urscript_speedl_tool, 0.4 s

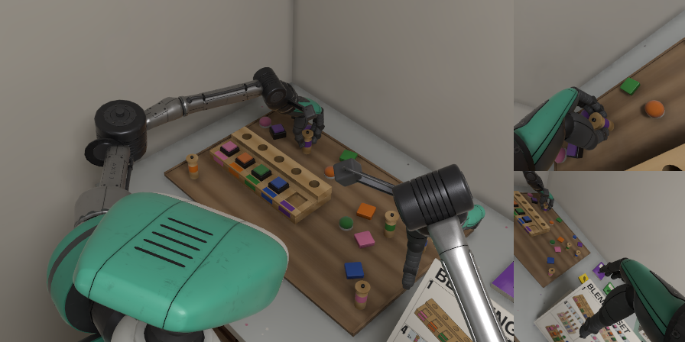R 209 649 542, 1 100 0, 52 0 85, 96, tips 15 -12 123, 21 106 124, 4 106 125, -13 107 122, -28 104 102. L 99 963 1146, 1 100 -2, -74 -1 -67, 15, tips 14 -31 124, 24 -61 125, 6 -61 125, -10 -43 56, -22 -42 51. Base. Camera 1009, -1 68 73, 100 2 0

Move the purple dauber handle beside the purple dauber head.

speedl(in_tool([0.000, 0.000, 0.000, 0.00, 0.00, 0.00]), a=5) # right
rq_move(0) # right
set_thumb([0.000, 0.000, 0.000]) # right
set_index([0.000, 0.000, 0.000]) # right
set_middle([0.000, 0.000, 0.000]) # right
set_ring([0.000, 0.000, 0.000]) # right
set_little([0.000, 0.000, 0.000]) # right
speedl(in_tool([0.002, -0.001, -0.008, 0.00, 0.00, 0.00]), a=5) # left
rq_move(202) # left
set_thumb([-0.001, 0.026, 0.005]) # left
set_index([0.002, -0.016, 0.002]) # left
set_middle([0.000, -0.014, 0.003]) # left
set_ring([0.000, 0.000, 0.000]) # left
set_little([0.000, 0.000, 0.000]) # left
set_base([0.000, 0.000, 0.000])
